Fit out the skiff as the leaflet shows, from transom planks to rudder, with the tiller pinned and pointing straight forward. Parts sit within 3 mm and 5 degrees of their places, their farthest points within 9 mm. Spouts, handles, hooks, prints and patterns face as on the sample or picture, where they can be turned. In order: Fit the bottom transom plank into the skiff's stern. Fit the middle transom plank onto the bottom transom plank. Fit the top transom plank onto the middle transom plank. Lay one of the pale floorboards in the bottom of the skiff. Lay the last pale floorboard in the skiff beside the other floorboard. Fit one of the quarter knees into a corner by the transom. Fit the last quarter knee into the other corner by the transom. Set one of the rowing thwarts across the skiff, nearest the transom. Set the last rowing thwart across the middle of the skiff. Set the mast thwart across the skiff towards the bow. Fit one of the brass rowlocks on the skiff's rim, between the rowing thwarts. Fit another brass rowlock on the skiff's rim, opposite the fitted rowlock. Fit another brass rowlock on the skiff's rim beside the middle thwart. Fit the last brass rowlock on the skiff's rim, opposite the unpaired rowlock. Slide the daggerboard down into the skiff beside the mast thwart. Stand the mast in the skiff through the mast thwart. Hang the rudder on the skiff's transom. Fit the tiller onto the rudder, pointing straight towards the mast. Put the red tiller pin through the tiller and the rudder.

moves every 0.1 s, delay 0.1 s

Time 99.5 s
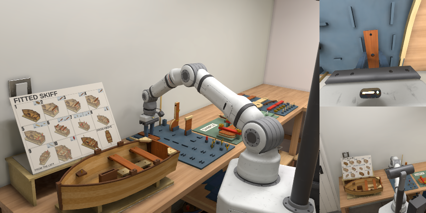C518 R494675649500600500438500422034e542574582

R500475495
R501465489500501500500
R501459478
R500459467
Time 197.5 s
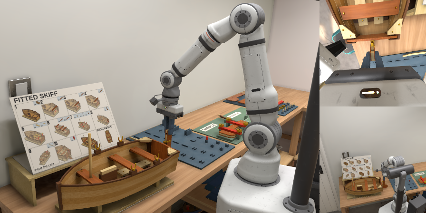C518 R516631556500600499429501571013e575512519

hold
R500499500
hold
hold
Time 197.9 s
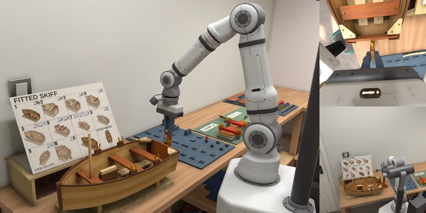C518 R516631556500600499429501571013e575512519

hold
R500501500
R500503500
R500505500
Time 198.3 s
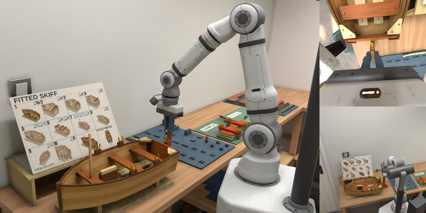C518 R516632556500600499429501571013e575512519

R500506499
R500506499
R500505500
R500505500
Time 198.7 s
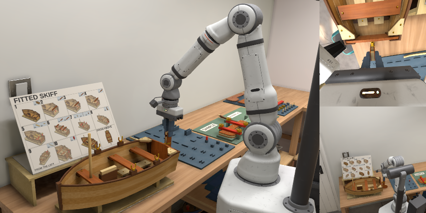C518 R516634556500600499429501571013e574513520

R500505500
R500505500
R500505500
R500505500
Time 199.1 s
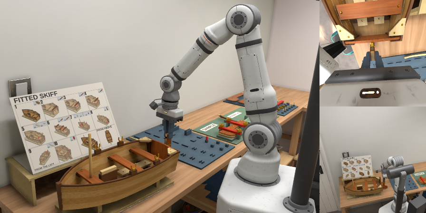C518 R516636556500600499429501571013e573513521

R500500500
hold
hold
hold
